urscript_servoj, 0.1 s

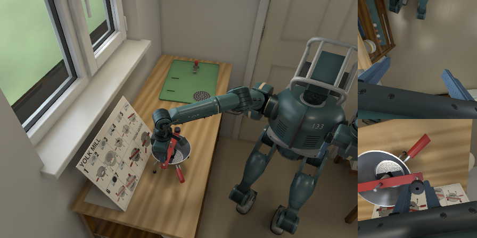R joints 128 -4 129 60 40 84 -151, 543 -403 192, 0 -1 -100, 93 37 0, 28. L joints 160 22 -129 75 -30 106 -141, 386 157 401, 0 0 -100, 0 100 0, 110. Torso joints 261. Base. Camera 1069 30 1054, -60 -41 -69, -57 82 0
servoj([2.2253, -0.0746, 2.2517, 1.0454, 0.7000, 1.4705, -2.6367]) # right
rq_move(191) # right
servoj([2.7988, 0.3783, -2.2450, 1.3160, -0.5240, 1.8539, -2.4538]) # left
rq_move(0) # left
set_torso([0.261])
set_base([0.000, 0.000, 0.0000])

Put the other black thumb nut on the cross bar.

servoj([2.2244, -0.0750, 2.2524, 1.0480, 0.7004, 1.4680, -2.6345]) # right
rq_move(255) # right
